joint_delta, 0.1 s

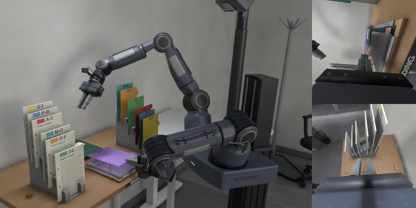R joints -5 29 -21 82 35 45 106, 625 -239 337, 52 42 -74, 62 -78 -1, 18. L joints 6 97 21 107 137 72 -136, 419 -158 75, 62 -78 -5, -3 3 -100, 0. Torso joints 576. Base. Camera 718 1175 746, -29 -92 -27, -95 29 4

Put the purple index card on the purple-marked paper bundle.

R502559502385504542539500 L501506496493495501503501 B500500500
